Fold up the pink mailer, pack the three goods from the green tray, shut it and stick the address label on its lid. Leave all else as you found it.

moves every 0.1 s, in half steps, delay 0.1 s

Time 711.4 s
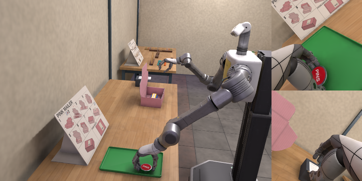C520 R560636772448585512418447520032t515527634i525575635m507575636r489575632e674663759 L513679496500600500597500477052t513486634i524417636m507418636r489418631e606575495

Li500506500r500505500
L502492501t500496499i500501499m500503499r500505500
L502480501t501490499i500502499m500505499
L502450501t501485498i500504499m500505499
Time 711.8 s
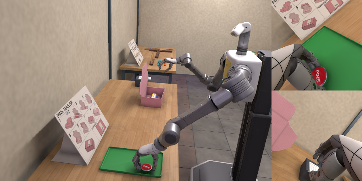C520 R560636772448585512418447520032t515527634i525575635m507575636r489575632e674663759 L512679496500600500597500477051t512487634i525420635m507419635r489424631e606575495

L503420503t501486499i500506499m500505499
L503398513t501487499i499507499m500506499
L503394528t501488499
L502408558t501488499
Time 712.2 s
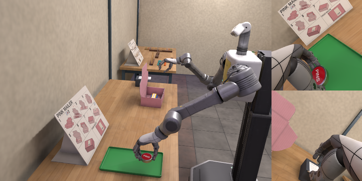C520 R560636772448585512418447520032t515527634i525575635m507575636r489575632e675663759 L513659498500600500597500477049t513485634i525420635m507419635r489425631e614566493

L503430582t501488499
L502452599t501487499
L501466607t501487499
L503476611t501487499
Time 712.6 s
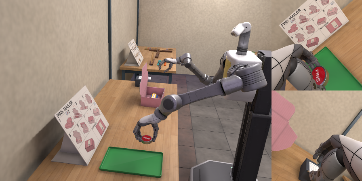C520 R560637772448585512418447520032t515527634i525575635m507575636r489575632e674663759 L513648518500600499597500477049t513485634i525420635m507419635r489425631e617563493

L505482612t501487499
L504486613t501487499
L502490615t501487499
L504492613t501487498i500506499e452514515
